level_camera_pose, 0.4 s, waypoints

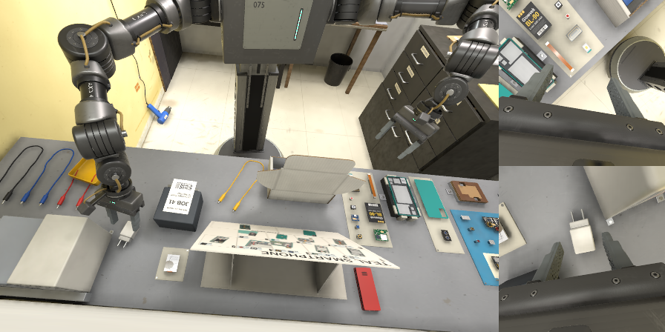R -317 672 228, -11 93 -36, -96 0 28, 60. L 509 553 471, -30 94 -18, -52 0 85, 84. Base. Camera 1584, 6 83 55, 100 -7 0
R421668307489593464404500528060 L627638368470594482448500585084 B500500500

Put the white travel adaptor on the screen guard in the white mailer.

R421679305489593464404500528060
